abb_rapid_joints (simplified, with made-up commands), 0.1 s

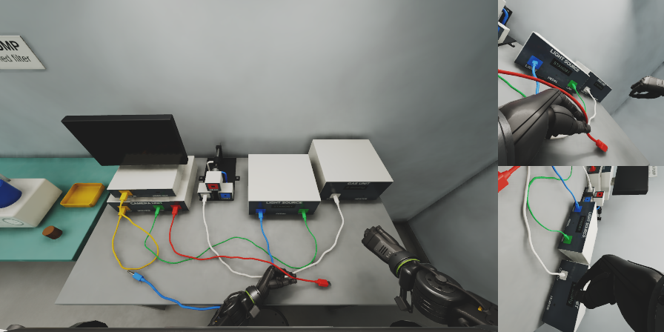R joints -66 65 14 131 -36 -28 30, 334 -372 1022, 58 -50 -64, 64 76 -1, 0, tips 12 34 103, 15 43 105, 5 37 57, -8 35 50, -18 34 46. L joints -21 2 -37 78 -40 28 107, 245 -137 909, -3 -99 -13, -100 3 -3, 0, tips 13 -34 106, 14 -46 106, 5 -38 52, -8 -36 47, -18 -35 43. Torso joints 924. Base. Head 0 50. Camera 127 -2 1590, 65 0 -76, 0 -100 0
T_ROB_R: MoveAbsJ [-66.2,64.5,14.2,131.2,-36.2,-27.6,30.3], v10, fine, tool0;
T_ROB_R: g_MoveTo 0.0;
T_ROB_R: Set_thumb [12.3,34.3,103.4];
T_ROB_R: Set_index [14.8,43.3,105.2];
T_ROB_R: Set_middle [5.3,37.0,57.0];
T_ROB_R: Set_ring [-8.4,34.8,50.4];
T_ROB_R: Set_little [-17.8,34.1,45.6];
T_ROB_L: MoveAbsJ [-21.1,2.4,-36.8,77.5,-39.8,28.2,107.4], v10, fine, tool0;
T_ROB_L: g_MoveTo 0.0;
T_ROB_L: Set_thumb [12.6,-33.7,105.9];
T_ROB_L: Set_index [13.6,-46.4,106.3];
T_ROB_L: Set_middle [5.5,-38.2,52.5];
T_ROB_L: Set_ring [-8.5,-35.8,46.7];
T_ROB_L: Set_little [-18.2,-35.0,42.6];
Set_torso [923.6];
Set_base [0.0,0.0,0.0];
Set_head [0.0,49.8];

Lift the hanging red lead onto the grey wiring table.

T_ROB_R: Set_thumb [12.8,38.4,102.9];
T_ROB_R: Set_index [15.0,40.0,104.0];
T_ROB_R: Set_middle [5.3,36.9,56.4];
T_ROB_R: Set_ring [-8.5,34.9,50.1];
T_ROB_R: Set_little [-17.5,34.2,45.8];
T_ROB_L: g_MoveTo 0.1;
T_ROB_L: Set_thumb [13.2,-31.7,104.0];
T_ROB_L: Set_index [13.7,-47.3,104.3];
T_ROB_L: Set_middle [5.5,-37.1,58.0];
T_ROB_L: Set_ring [-8.5,-34.3,50.3];
T_ROB_L: Set_little [-17.2,-33.5,47.2];
